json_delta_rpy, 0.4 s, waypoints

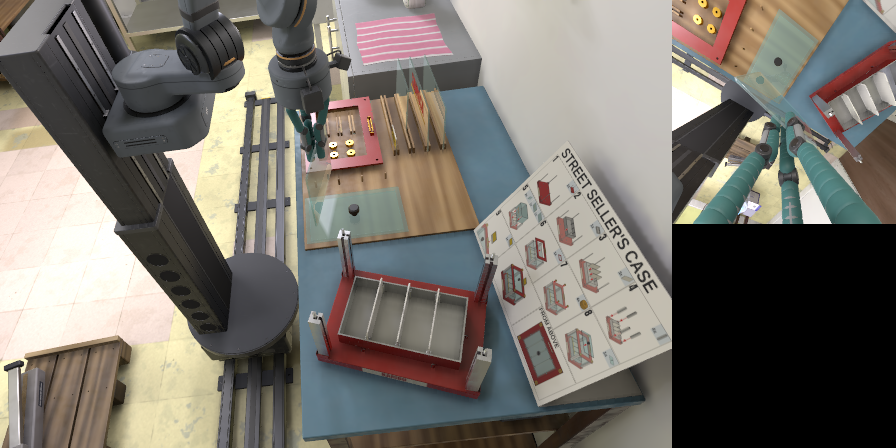R 394 -196 303, 0 1 -100, 97 -25 0, 9. Base. Camera 447 -853 875, -3 63 -77, 99 -7 -10

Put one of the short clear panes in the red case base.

{"arm": {"position": {"x": -1.2, "y": -160.2, "z": 26.2}, "rotation": {"roll": -0.2, "pitch": -0.4, "yaw": -4.9}, "grip": 0.00}, "base": {"forward": 0.0, "left": -0.2, "turn_left": 0.0}}
